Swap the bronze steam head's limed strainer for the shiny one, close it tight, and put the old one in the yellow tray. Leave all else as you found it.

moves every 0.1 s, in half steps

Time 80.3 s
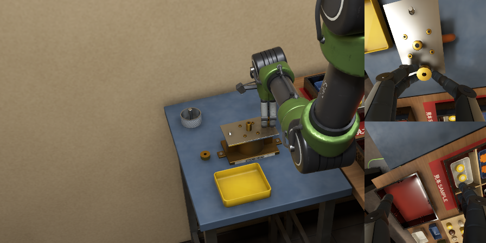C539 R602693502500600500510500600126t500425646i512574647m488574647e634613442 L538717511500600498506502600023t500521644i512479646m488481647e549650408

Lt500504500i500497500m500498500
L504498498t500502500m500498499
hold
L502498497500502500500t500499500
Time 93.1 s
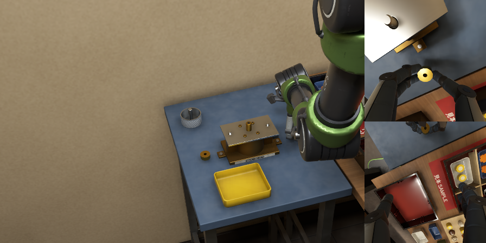C539 R602693502500600500510500600126t500425646i512574647m488574647e634613442 L559734510499600497541503591020t500520644i512484646m488483646e552649413

L502530497t500491497i500507498m500510496
L501514498t500497499i500502499m500504499
L502504497502500501500t500501500i500499500m500499500
Lt500502500i500498500m500498500
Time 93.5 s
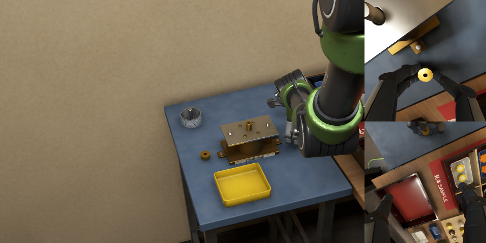C539 R602693502500600500510500600126t500425646i512574647m488574647e634613442 L559737510499600498542502591023t500522645i512483646m488482646e552648415

Lt500503500i500497500m500497500
Lt500504500i500496500m500496500
L501498498t500503500
Lt500501500i500495500m500495500
Li500495500
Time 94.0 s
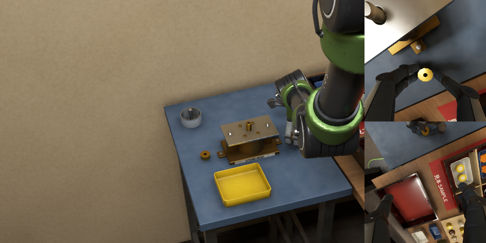C539 R602693502500600500510500600126t500425646i512574647m488574647e634613442 L559737510499600498542502591031t500526645i512479646m488477647e552648415

hold
Lt500501501
Li500499501
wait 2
L502484497
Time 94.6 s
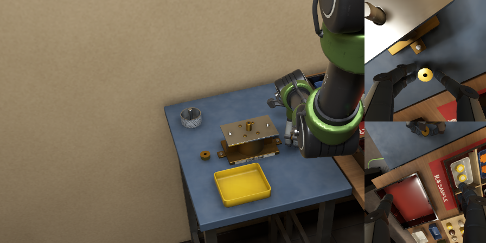C539 R602693502500600500510500600126t500425646i512574647m488574647e634613442 L559737510499600498542502591035t500527646i512475647m488475647e552648415

L501466498
L497438498499500502500
L488418497497500501500t500495500i500505500m500504500
L468404495496498502500t500496499i500503499m500502500
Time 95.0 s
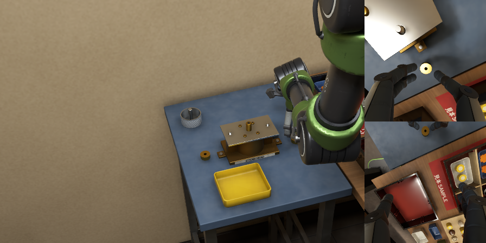C539 R602693502500600500510500600126t500425646i512574647m488574647e634613442 L558726510499600497542503591031t500525646i512477647m488476646e552649412

L448402493495498501500t500491497i500507498m500506498
L425410493494496503500t500498500i500502500m500501500
L409424493494496503500t500494498i500505499m500505499
L397442490494496503500t500502501i500499501m500500501
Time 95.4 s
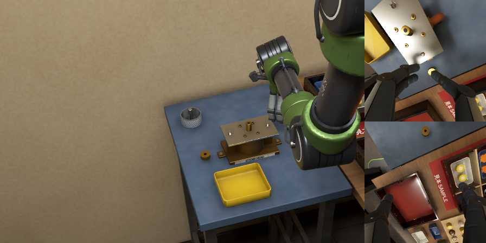C539 R602693502500600500510500600126t500425646i512574647m488574647e634613442 L544711509497600494540507591021t500519644i512481646m488480646e549650410

L392458490494498503500t500497500i500503500m500502500
L401486491494498503500t500503502i500498501m500499501
L416512493t500502501
L447536492496498502500
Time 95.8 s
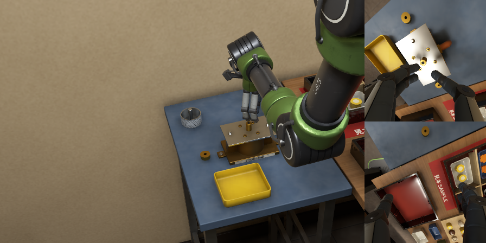C539 R602693502500600500510500600126t500425646i512574647m488574647e634613442 L527710508496599491539510592024t500521645i512480647m488479647e544648412

L475544495
L495540497
L501530498
L501518498
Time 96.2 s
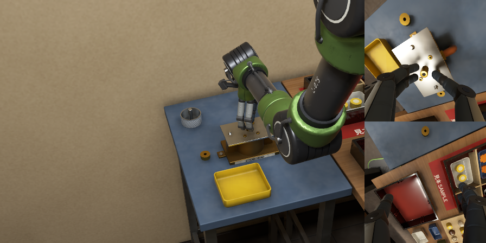C539 R602693502500600500510500600126t500425646i512574647m488574647e634613442 L525717508496599490538511592025t500522646i512480647m488479647e543648414

hold
L502500497
Lt500496500i500505500m500504500
Lt500495500m500505500
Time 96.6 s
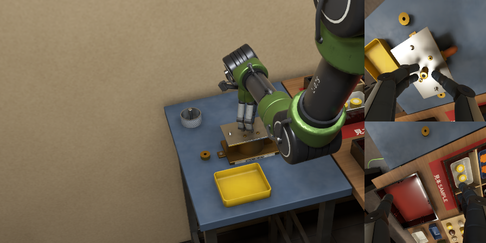C539 R602693502500600500510500600126t500425646i512574647m488574647e634613442 L525717508496599490538511592022t500520646i512482647m488481647e543648414

Lt500495500i500506500m500505500
Lt500495500i500506500m500505500
Lt500495500i500506500m500505500
Lt500495500i500506500m500505500
